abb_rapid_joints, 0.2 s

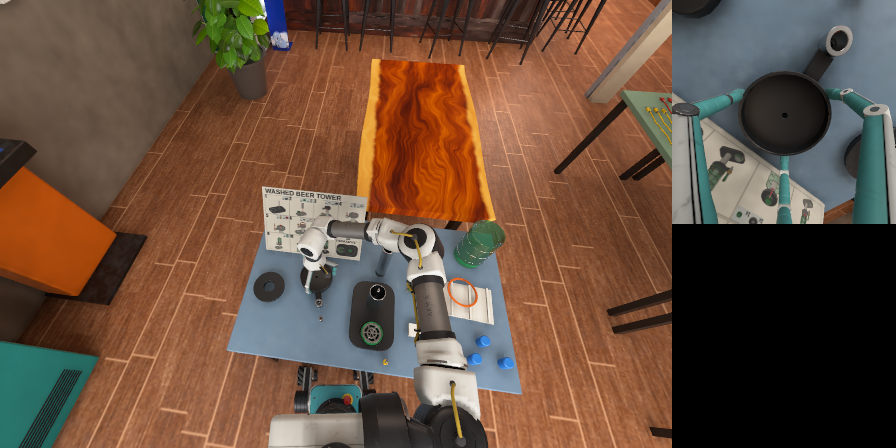R joints 95 8 -121 75 -80 61 147, 535 70 21, 0 0 -100, -13 99 0, 130, tips 0 -70 199, 62 37 200, -62 37 200. Torso joints 303. Base. Camera 111 -5 1114, 53 -1 -85, -2 -100 0
MoveAbsJ [95.3,7.8,-120.7,75.0,-80.2,60.8,147.1], vmax, fine, tool0;
g_MoveTo 129.8;
Set_thumb [0.0,-69.7,199.2];
Set_index [62.0,36.6,199.9];
Set_middle [-62.0,36.8,200.1];
Set_torso [302.9];
Set_base [0.0,0.0,0.0];

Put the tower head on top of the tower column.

MoveAbsJ [97.1,8.3,-120.0,76.5,-79.5,62.2,147.7], vmax, fine, tool0;
g_MoveTo 115.0;
Set_thumb [0.0,-46.7,199.6];
Set_index [33.2,18.4,200.0];
Set_middle [-33.1,18.9,201.0];
Set_base [0.0,0.1,0.0];
